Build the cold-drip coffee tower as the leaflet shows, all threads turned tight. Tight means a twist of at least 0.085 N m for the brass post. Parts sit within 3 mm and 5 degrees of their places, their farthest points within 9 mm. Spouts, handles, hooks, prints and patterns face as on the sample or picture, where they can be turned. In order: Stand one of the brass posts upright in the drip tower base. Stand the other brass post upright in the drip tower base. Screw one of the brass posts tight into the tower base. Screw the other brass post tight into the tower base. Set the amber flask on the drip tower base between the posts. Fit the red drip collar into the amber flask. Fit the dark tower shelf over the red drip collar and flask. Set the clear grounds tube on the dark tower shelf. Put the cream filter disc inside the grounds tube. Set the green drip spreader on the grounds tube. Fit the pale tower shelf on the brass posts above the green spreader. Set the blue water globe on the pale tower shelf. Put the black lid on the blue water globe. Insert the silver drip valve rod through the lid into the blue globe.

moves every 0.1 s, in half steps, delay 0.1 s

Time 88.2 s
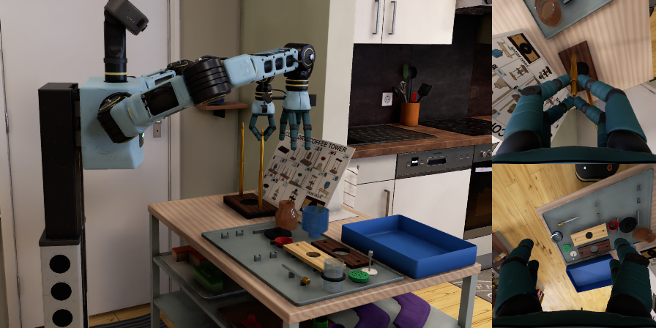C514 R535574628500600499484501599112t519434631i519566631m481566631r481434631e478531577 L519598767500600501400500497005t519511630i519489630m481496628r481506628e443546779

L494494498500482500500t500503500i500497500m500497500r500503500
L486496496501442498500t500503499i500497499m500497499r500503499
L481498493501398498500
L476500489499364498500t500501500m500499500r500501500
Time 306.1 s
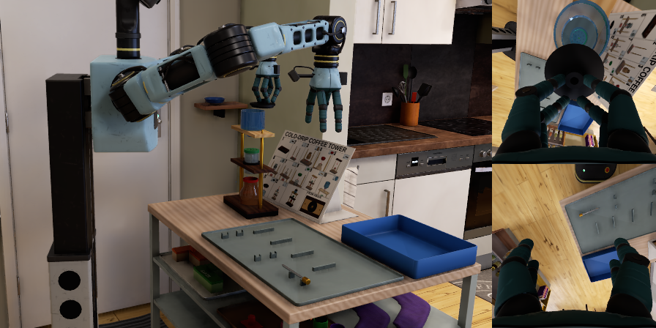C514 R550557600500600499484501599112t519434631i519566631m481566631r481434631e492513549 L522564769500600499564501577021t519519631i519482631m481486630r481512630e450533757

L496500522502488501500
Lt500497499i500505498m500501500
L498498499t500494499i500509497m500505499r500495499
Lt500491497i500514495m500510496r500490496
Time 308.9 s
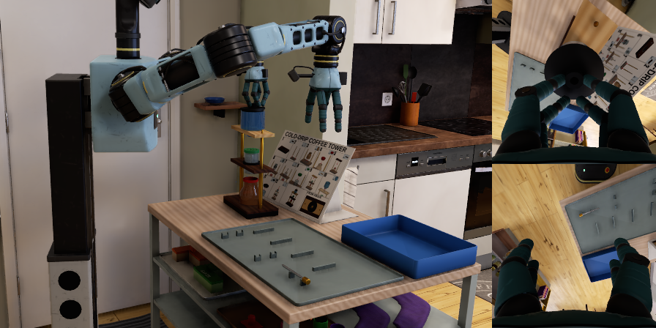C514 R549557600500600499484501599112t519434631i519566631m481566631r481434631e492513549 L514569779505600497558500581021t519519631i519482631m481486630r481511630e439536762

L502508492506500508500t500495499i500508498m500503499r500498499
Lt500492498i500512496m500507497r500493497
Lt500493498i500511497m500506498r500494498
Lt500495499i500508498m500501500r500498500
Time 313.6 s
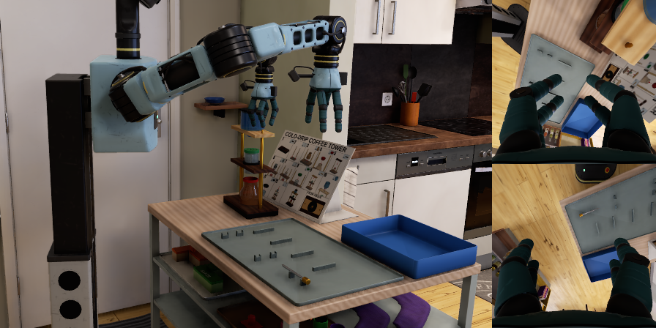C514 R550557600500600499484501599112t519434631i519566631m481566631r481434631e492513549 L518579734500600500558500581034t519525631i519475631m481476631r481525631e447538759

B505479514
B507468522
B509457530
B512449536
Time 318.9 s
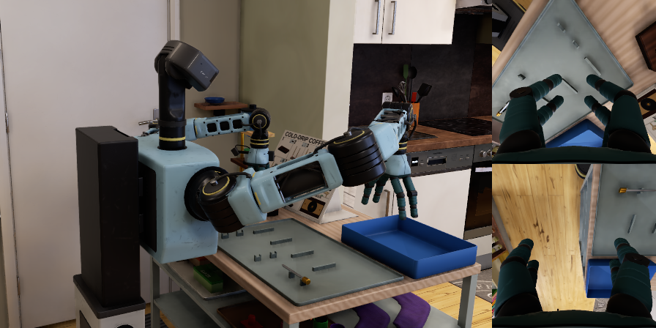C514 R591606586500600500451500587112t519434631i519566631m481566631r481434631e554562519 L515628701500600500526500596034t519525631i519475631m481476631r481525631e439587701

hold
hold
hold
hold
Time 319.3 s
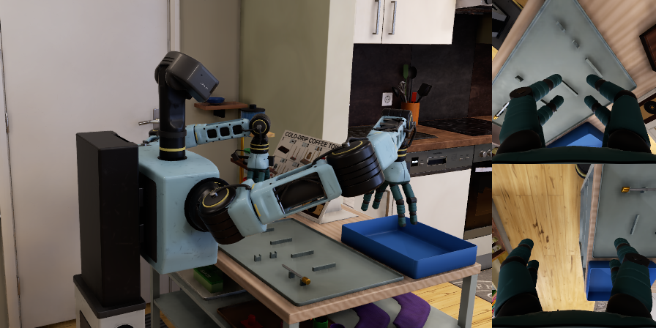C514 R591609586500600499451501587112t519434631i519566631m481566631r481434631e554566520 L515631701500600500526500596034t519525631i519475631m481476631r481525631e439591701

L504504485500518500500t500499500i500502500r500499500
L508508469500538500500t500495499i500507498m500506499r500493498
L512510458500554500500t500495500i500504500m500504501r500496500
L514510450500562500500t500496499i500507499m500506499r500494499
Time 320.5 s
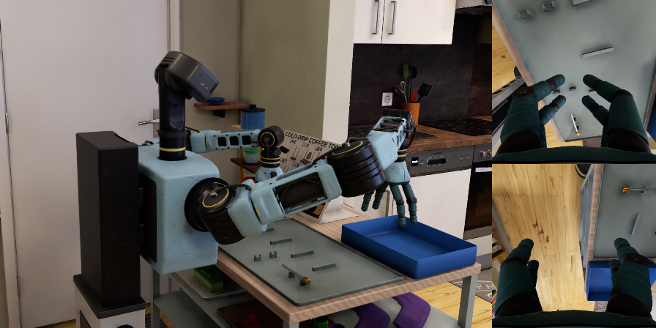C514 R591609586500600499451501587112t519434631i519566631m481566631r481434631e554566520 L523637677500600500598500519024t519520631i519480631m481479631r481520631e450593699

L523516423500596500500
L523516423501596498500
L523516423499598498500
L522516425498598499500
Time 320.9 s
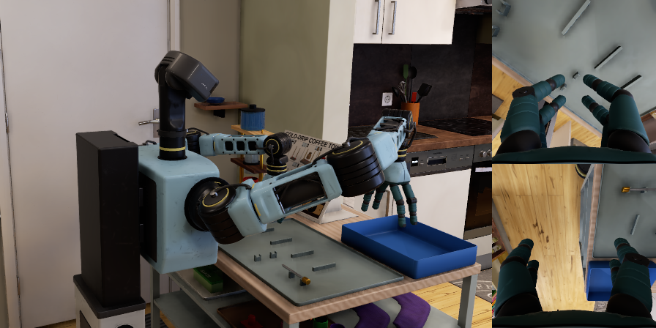C514 R591609586500600499451501587112t519434631i519566631m481566631r481434631e554566520 L527640664500600501593500465024t519520631i519480631m481479631r481520631e457594697

L522516425498598499500
L522516425500596500500
L523516423500596500500
L523516423500598500500
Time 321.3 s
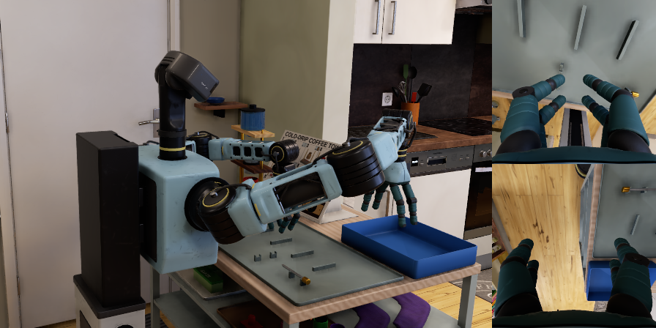C514 R591609586500600499451501587112t519434631i519566631m481566631r481434631e554566520 L531643652500600500560500420024t519520631i519480631m481479631r481520631e466595693

L522516425498598499500
L524516426498598499500
L522516425498596499500
L522516425500596500500
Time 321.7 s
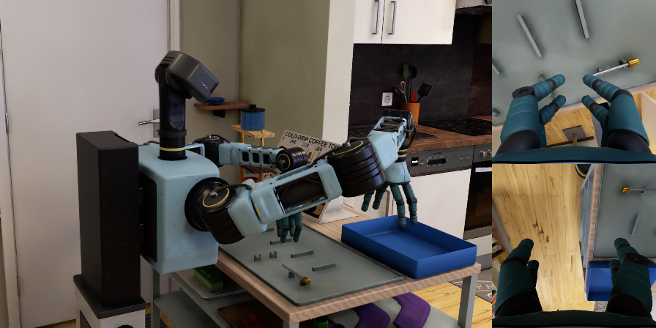C514 R591609586500600499451501587112t519434631i519566631m481566631r481434631e554566519 L536645639500600500508500400024t519520631i519480631m481479631r481520631e475596688

L522516425501596498500
L522514427499596498500
L521514431499590498500
L517512436498584499500
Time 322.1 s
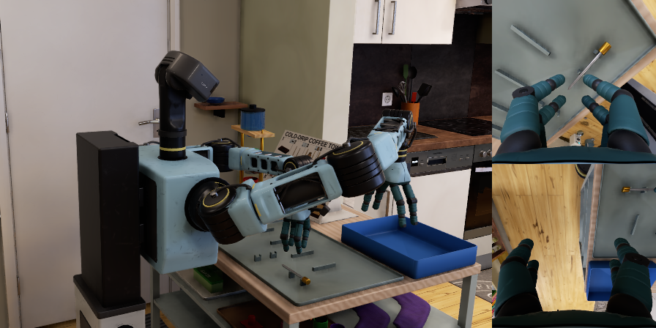C514 R591609586500600500451500587112t519434631i519566631m481566631r481434631e554566519 L540648627500600500454500411024t519520631i519480631m481479631r481520631e483597680

L515512446500572500500
L513510454500560500500
L511508459500552500500
L509506465498548499500
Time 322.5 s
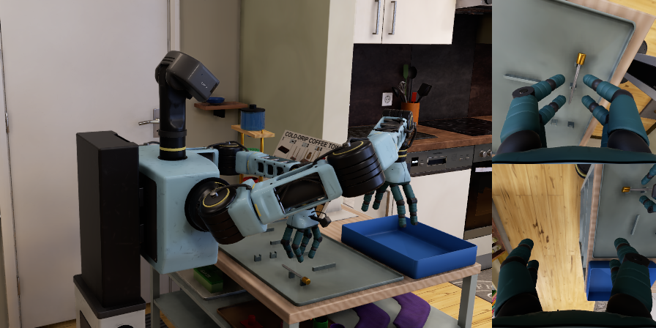C514 R591609586500600500451500587112t519434631i519566631m481566631r481434631e554566519 L543650618499600501423500437024t519520631i519480631m481479631r481520631e489598673

L505504474499534498500
hold
hold
hold
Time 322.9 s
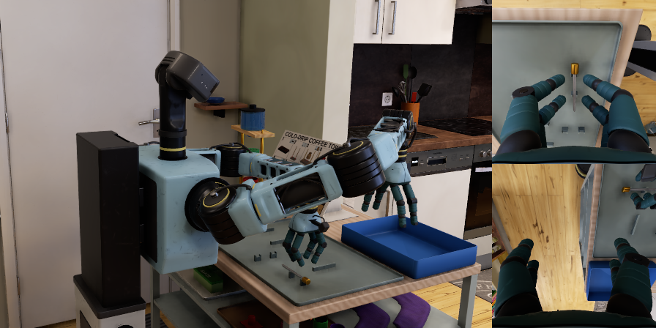C514 R591609586500600500451500587112t519434631i519566631m481566631r481434631e554566519 L544651614500600500412500452024t519520631i519480631m481479631r481520631e492598670

L498498501500500500500
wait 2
L498516501
L496536501
L496554501
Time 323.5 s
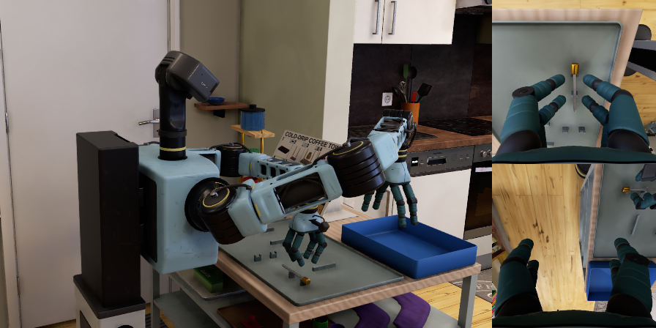C514 R591609586500600500451500587112t519434631i519566631m481566631r481434631e554566519 L544651614500600500412500452024t519520631i519480631m481479631r481520631e492598670

L496562501
L496556501
L498544501
L498528501
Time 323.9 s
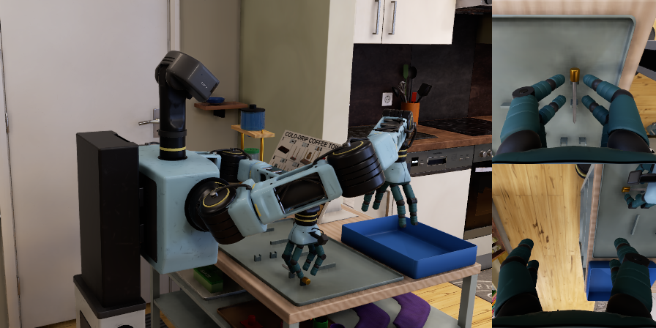C514 R591609586500600500451500587112t519434631i519566631m481566631r481434631e554566519 L544661614500600500412500452024t519520631i519480631m481479631r481520631e491603670

hold
hold
hold
hold
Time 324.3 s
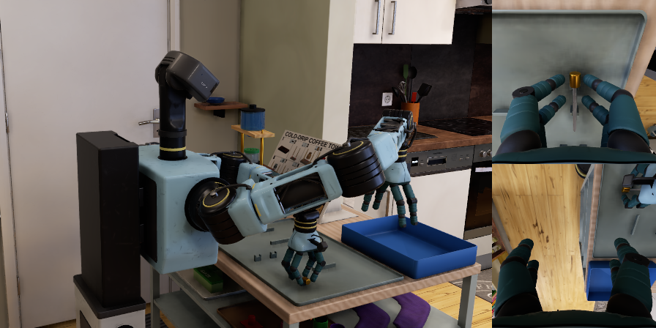C514 R591609586500600500451500587112t519434631i519566631m481566631r481434631e554566519 L544665614500600500412500452024t519520631i519480631m481479631r481520631e491604669

hold
hold
L495498503
hold
hold
L498500501
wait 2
Lt500495500i500504501m500506500r500495500
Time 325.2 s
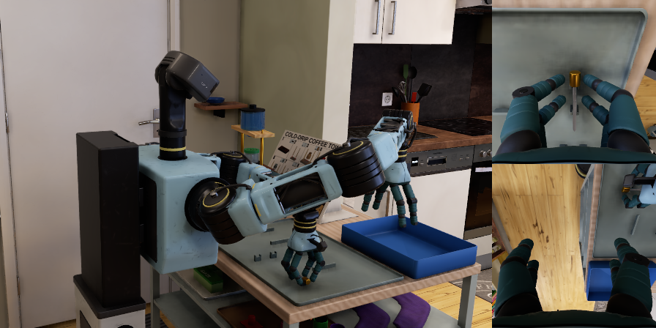C514 R591609586500600500451500587112t519434631i519566631m481566631r481434631e554566519 L544665614500600500412500452024t519520631i519480631m481479631r481520631e491604670

L498498499500502500500
Lt500495500i500504500m500506500r500495500
L498498501500500500500t500495500i500506500m500506500r500495500
Lt500495500i500506500m500506500r500495500
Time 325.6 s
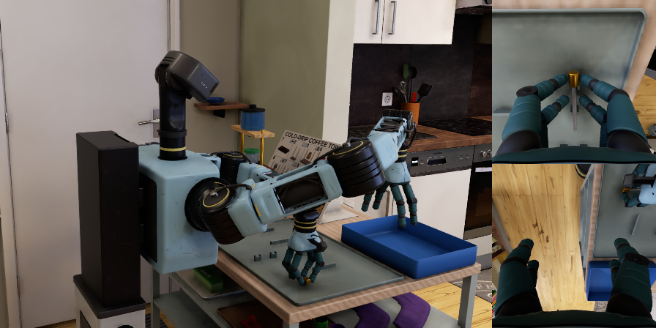C514 R591609586500600500451500587112t519434631i519566631m481566631r481434631e554566519 L544665614500600500412500453015t519515631i519483631m481485631r481515631e491604670

L498500501500500500500t500501500i500505500m500506500r500495500
Lt500501500i500500499m500506500r500495500
L498500499500500500500m500506500r500495500
Lt500494499i500507498m500505498r500495498
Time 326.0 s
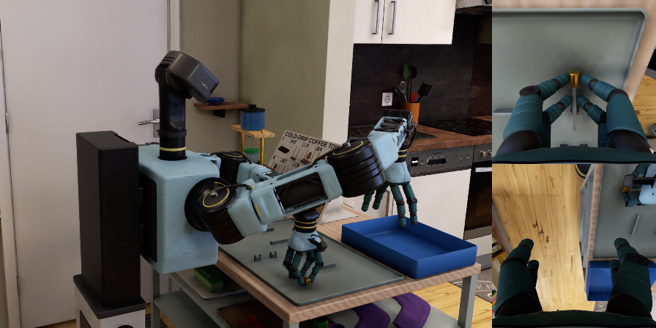C514 R591609586500600500451500587112t519434631i519566631m481566631r481434631e554566519 L544665614500600500412500453014t519516632i519485632m481491632r481511632e491604670

Lt500489496i500515495m500511494r500488494
Lt500486494i500521491m500518489r500481490
L498496501i500521490m500519489r500481490
L498476501
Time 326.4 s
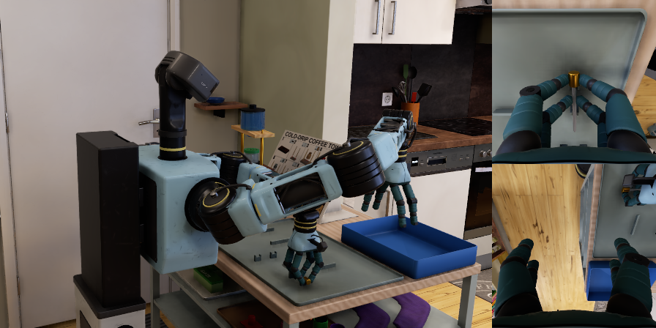C514 R591609586500600500451500587112t519434631i519566631m481566631r481434631e554566519 L544665614500600500412500452010t519513631i519487631m481492631r481510631e491604670

L497452503
L493432517497494497500
L491422535491488495500
L486422560486480492500
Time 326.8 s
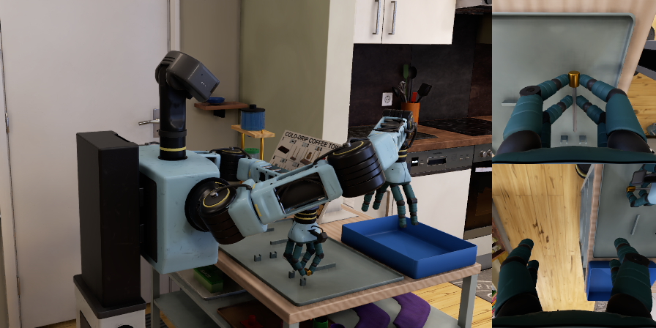C514 R591609586500600500451500587112t519434631i519566631m481566631r481434631e554566519 L543657615501600499413500451010t519513631i519487631m481492631r481510631e491602671

L482424582480472488500
L478426598479468486500
L476426605478464484500
L474422609479462480500
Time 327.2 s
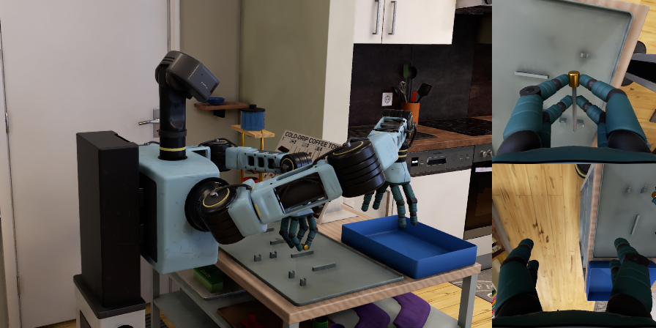C514 R591609586500600500451500587112t519434631i519566631m481566631r481434631e554566519 L541644628509599489421500438010t519513631i519487631m481492631r481510631e481598683

L473422613479462480500
L473420613479462478500
L473422613480462476500
L474422611482460474500
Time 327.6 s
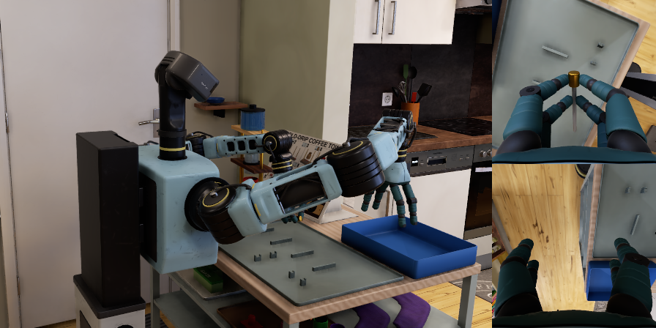C514 R591609586500600500451500587112t519434631i519566631m481566631r481434631e554566519 L537631647524595480437500423010t519513631i519487631m481492631r481509631e462596695

L473422613484460475500e391484528
L474420611484460475500e396482517
L474420611486462474500
L474420609489462472500
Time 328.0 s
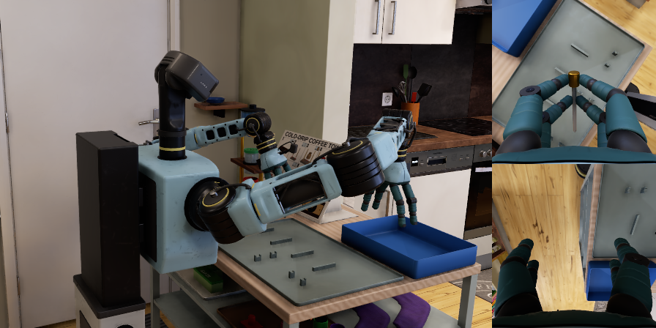C514 R591609586500600500451500587112t519434631i519566631m481566631r481434631e554566519 L534618666543588479456499410010t519513631i519487631m481492631r481509631e443594700

L474422609491462471500
L474422609492460469500
L474422609494460469500
L474422609494460467500
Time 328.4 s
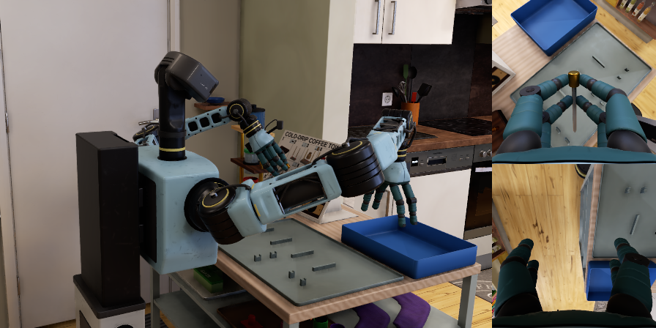C514 R591609586500600500451500587112t519434631i519566631m481566631r481434631e554566520 L530605684561578485477500403010t519513631i519487631m481492631r481509631e428592701

L475422607496460468500
L475422607498462468500
L475420607500462469500
L475422607502460469500
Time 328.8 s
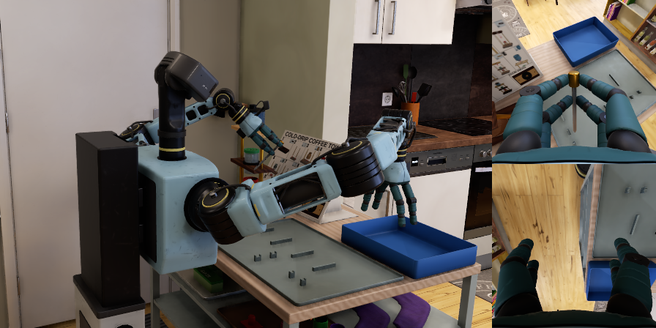C514 R591609586500600500451500587112t519434631i519566631m481566631r481434631e554566520 L526592703576565499499499400010t519513631i519487631m481492631r481509631e418591699

L476420605505460468500
L476422605506460469500
L477420606508460469500
L477422606510460470500
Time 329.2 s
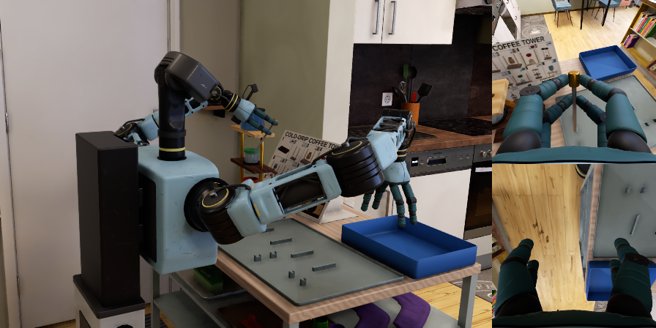C514 R591609586500600499451501587112t519434631i519566631m481566631r481434631e554566520 L523579722584551518521499402010t519513631i519487631m481492631r481509631e413591697

L477422606512460470500
L477422606515460469500
L477422606514460471500
L480422604516460471500
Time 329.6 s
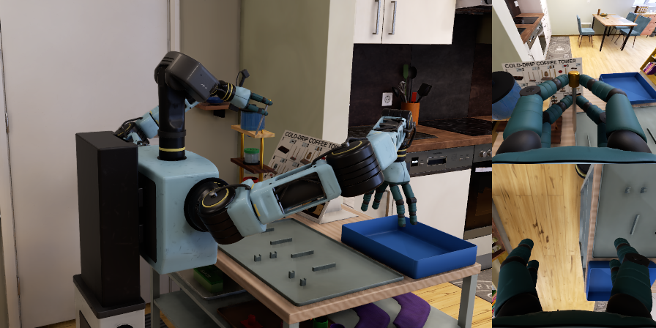C514 R591609586500600499451501587112t519434631i519566631m481566631r481434631e554566520 L519566740585534540542500409010t519513631i519487631m481492631r481509631e413590697

L480422604518460472500e531492508
L482426597519462474500e535492509
L483432586518466478500e533490507
L489454557514476485500
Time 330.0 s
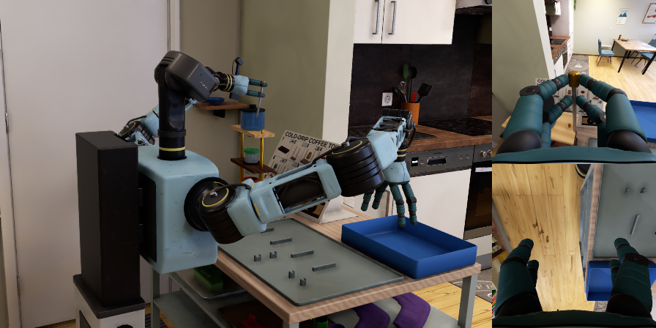C514 R591609586500600499451501587112t519434631i519566631m481566631r481434631e554566520 L516553758578517560561499421010t519513631i519487631m481492631r481509631e417589698

hold
L498490506
hold
hold
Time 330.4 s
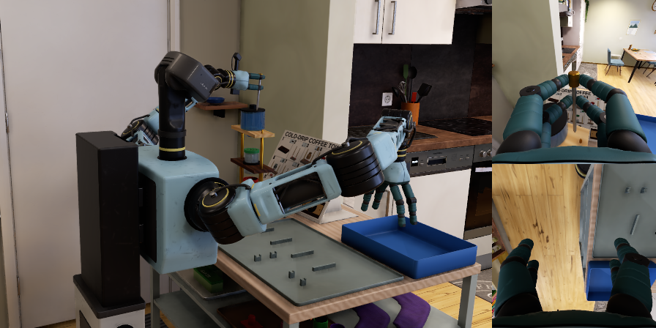C514 R591609586500600499451501587112t519434631i519566631m481566631r481434631e554566520 L514548764574511567567500426010t519513631i519487631m481492631r481509631e420589699

hold
hold
hold
L502498494
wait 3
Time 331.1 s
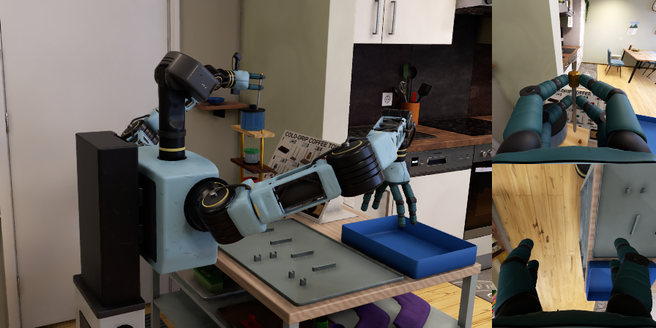C514 R591609586500600499451501587112t519434631i519566631m481566631r481434631e554566520 L515548764574511567567500426010t519513631i519487631m481492631r481509631e420589699

L499498496
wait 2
L495484517504492495500
L492468537508486492500
L490458553511480489500
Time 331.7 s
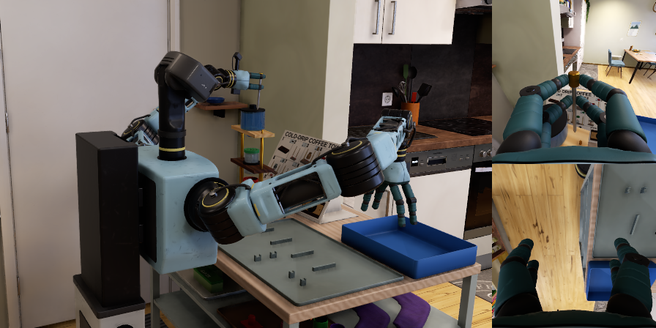C514 R591609586500600499451501587112t519434631i519566631m481566631r481434631e554566520 L515547765573509568568500427010t519513631i519487631m481492631r481509631e420589699

R499500498 L487456555511478489500
L490468539509484490500
hold
hold
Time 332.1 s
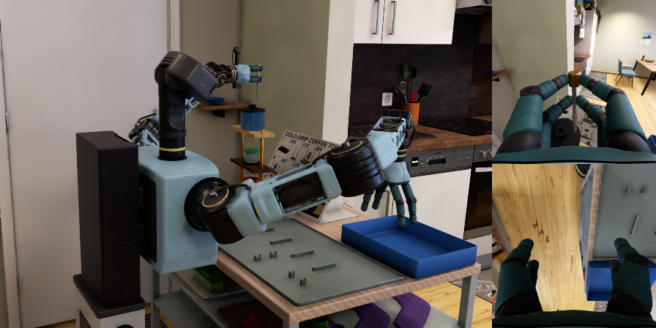C514 R591609586500600499451501587112t519434631i519566631m481566631r481434631e554566520 L513541774566501576576500434010t519513631i519487631m481492631r481509631e425587700

L499496498502498501500
Li500520492r500481490
hold
hold
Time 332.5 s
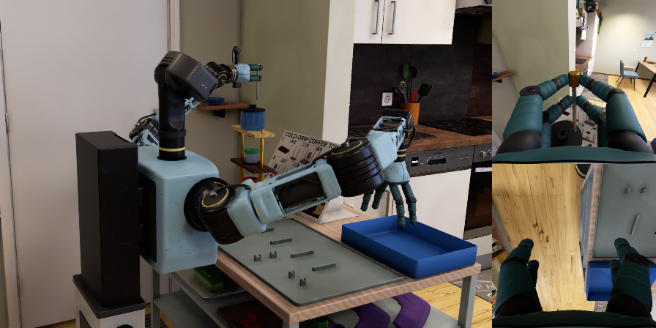C514 R591609586500600499451501587112t519434631i519566631m481566631r481434631e554566520 L513541774565500576576500435010t519513631i519487631m481492631r481509631e426587700

Lt500489496i500520491m500497500r500503500
Lm500496500r500505501
Lm500492502r500508502
Lm500492502r500508502
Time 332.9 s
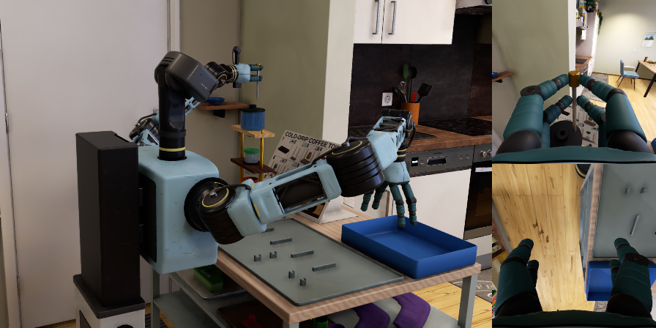C514 R591609586500600499451501587112t519434631i519566631m481566631r481434631e554566520 L513541774565500576576500435010t519513631i519487632m481489631r481513631e426587700

Lt500488495m500492502r500508502
Lm500492502r500508502
Lm500492502r500508502
Lm500492501r500508501
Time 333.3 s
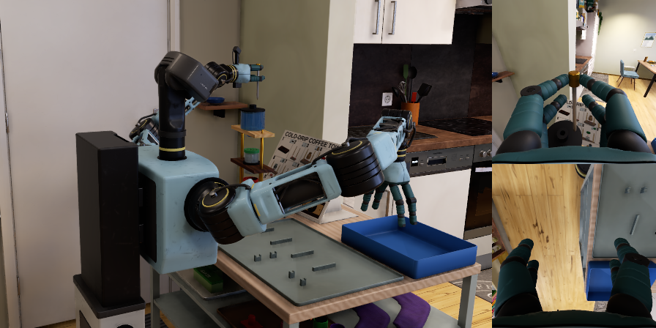C514 R591609586500600499451501587112t519434631i519566631m481566631r481434631e554566520 L513541774565500576576500435010t519513631i519487632m481480634r481522634e426587700

Lm500492501r500508501
hold
hold
Lm500497499r500503499
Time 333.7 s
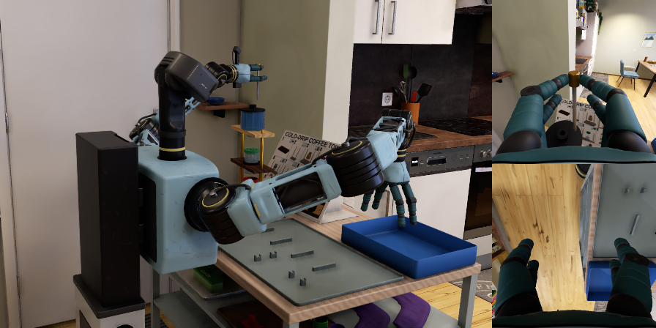C514 R591609586500600499451501587112t519434631i519566631m481566631r481434631e554566520 L513541774565500576576500435010t519513631i519487632m481471635r481530635e426587700

Lm500492500r500508500
Lm500492500r500508500
Lm500492500r500508500
Lm500492500r500508500
Lm500492500r500508500
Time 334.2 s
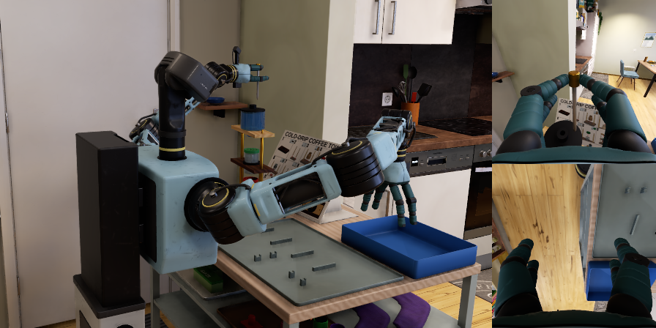C514 R591609586500600499451501587112t519434631i519566631m481566631r481434631e554566520 L513541774565500576576500435010t519513631i519487632m481464635r481538635e426587700

Lm500492499r500508499
Lm500492499r500508499
hold
hold
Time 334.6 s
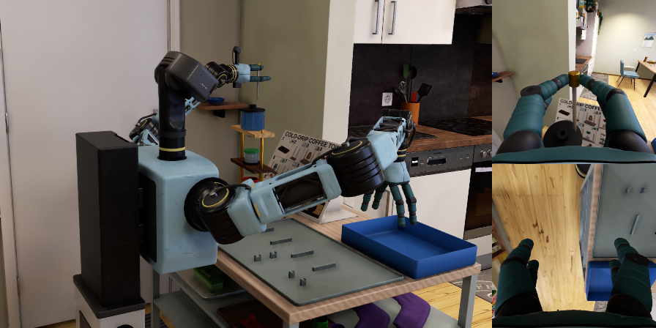C514 R591609586500600499451501587112t519434631i519566631m481566631r481434631e554566520 L513541774565500576576500435010t519513631i519487632m481454634r481547634e426587700

Lm500492498r500508498
Lm500492498r500508498
Lm500493499r500507499
Lr500505499
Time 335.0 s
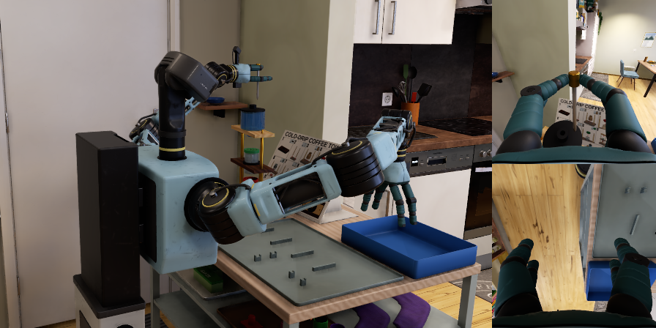C514 R591609586500600499451501587112t519434631i519566631m481566631r481434631e554566520 L513541774565500576576500435010t519513631i519487632m481447633r481554633e426587700

Lm500497500r500504499
Lm500497500r500504499
Lm500497500
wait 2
L488502513
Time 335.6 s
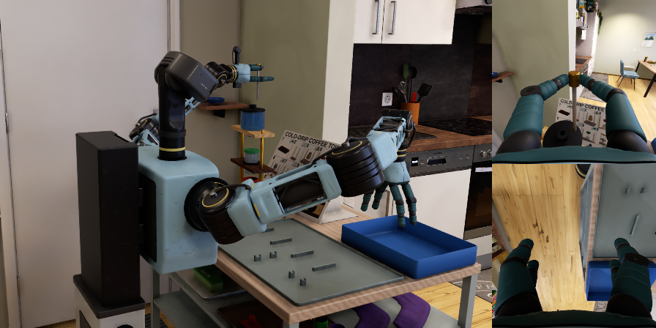C514 R591609586500600499451501587112t519434631i519566631m481566631r481434631e554566520 L513541774565500576576500435010t519513631i519487632m481440632r481561632e426587700

L480506530502500501500
L476512535504500501500
L480516528
L488518513
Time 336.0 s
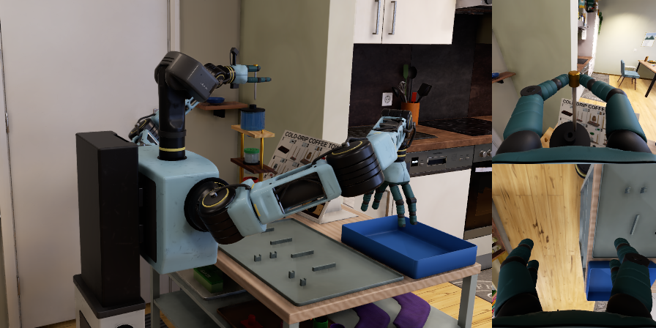C514 R591609586500600499451501587112t519434631i519566631m481566631r481434631e554566520 L510542779565500576576501435010t519513631i519487632m481440632r481561632e425588700

L493518502
L497522497
L499528496
L499546498
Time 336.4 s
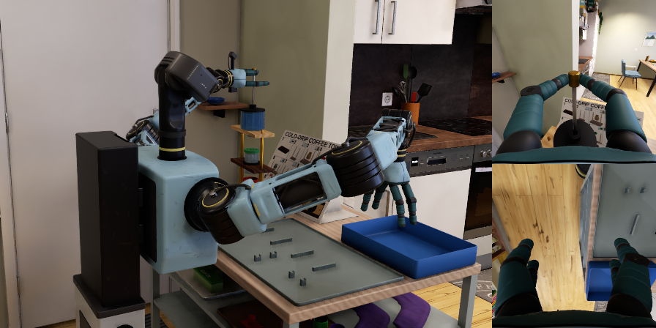C514 R591609586500600499451501587112t519434631i519566631m481566631r481434631e554566520 L509546780565500576576502435010t519513631i519487632m481440632r481561632e423589700

L499562498
L499578496
L499584496
L499586496
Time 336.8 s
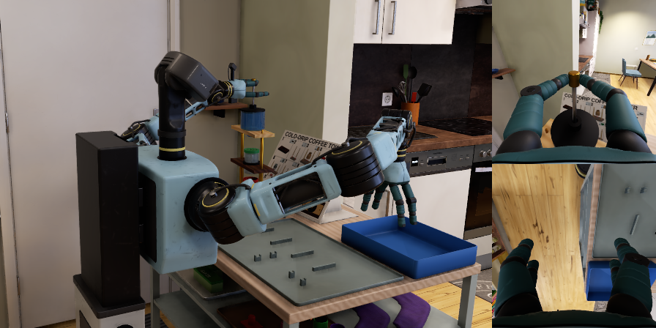C514 R591609586500600499451501587112t519434631i519566631m481566631r481434631e554566520 L509556780564499576576502436010t519513631i519487632m481440632r481561632e419591699

L499584498
L501572496
L501556496
L499534496
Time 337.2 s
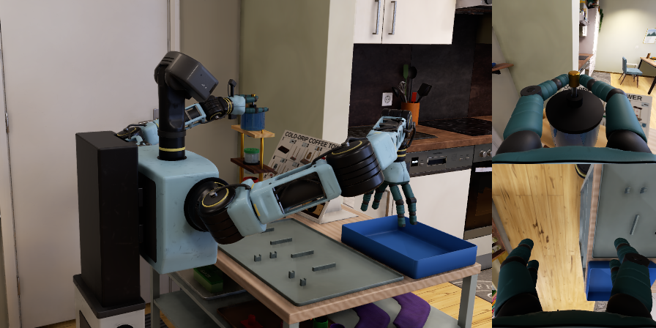C514 R591609586500600499451501587112t519434631i519566631m481566631r481434631e554566520 L509570780565499576576502435010t519513631i519487632m481440632r481561632e413593698

L499516496
hold
hold
hold
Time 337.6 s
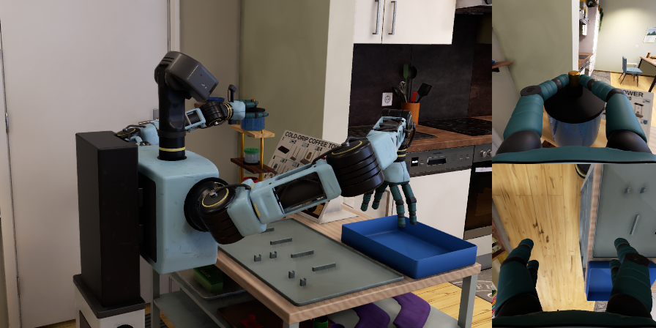C514 R591609586500600499451501587112t519434631i519566631m481566631r481434631e554566520 L509573780565500576576502435010t519513631i519487632m481440632r481561632e412594697

Lt500494498i500510496m500498500r500501500
Lt500499500i500499500m500501500r500501500
Lt500502500i500498500m500498500r500502500
Lt500504500i500496500r500503500
Lt500517500i500485499m500497500
Lt500539499i500462498m500497499
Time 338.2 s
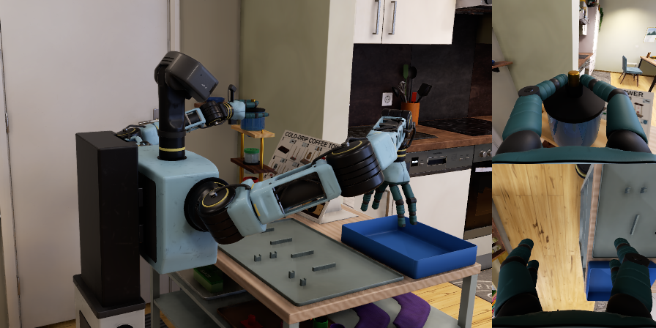C514 R591609586500600499451501587112t519434631i519566631m481566631r481434631e554566520 L509573780565500576576502435018t519517631i519483632m481438632r481564631e412594697

Lt500545499i500454499m500497499r500501500
Lt500533499i500464499
hold
hold
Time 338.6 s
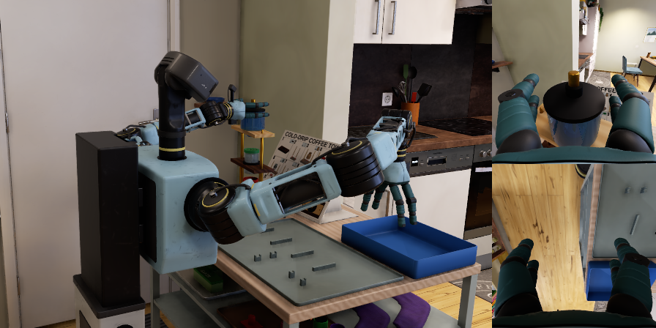C514 R591609586500600499451501587112t519434631i519566631m481566631r481434631e554566520 L509573780565500576576502435109t519564631i519438632m481435632r481566631e412594697

hold
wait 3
L491496489
L480492476
L467488460
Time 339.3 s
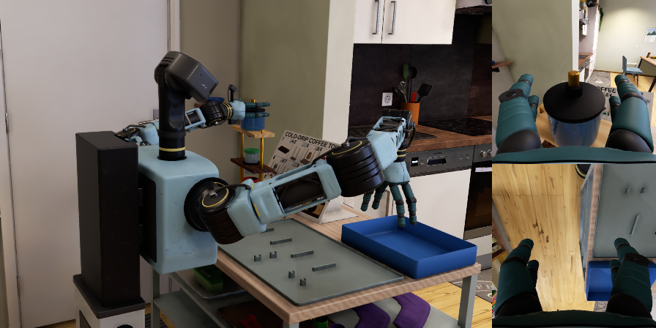C514 R591609586500600499451501587112t519434631i519566631m481566631r481434631e554566520 L509573780565500576576502435112t519566631i519434631m481435631r481566631e412594697

L456484447
L447480436
L441476428
L437474425
